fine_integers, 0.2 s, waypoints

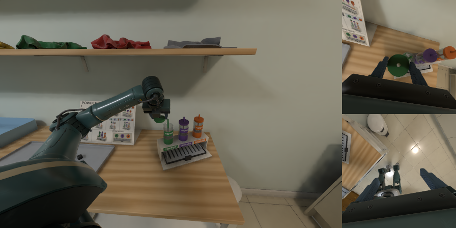R 404 -255 497, 0 0 -100, 0 -100 0, 110. L 484 378 290, 49 31 -82, 54 -84 0, 56. Base. Head 34 27. Camera 105 52 554, 74 50 -45, 56 -83 0
40390,-25513,49685,-31411,5,-1,11000,48398,37788,29014,-27339,-7951,-8641,5632,0,0,0,5968,4658

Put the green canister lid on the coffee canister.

40406,-25500,49702,-31411,6,0,11000,50150,37346,28912,-27339,-7948,-8645,4849,-3,-1,-1,5965,4658
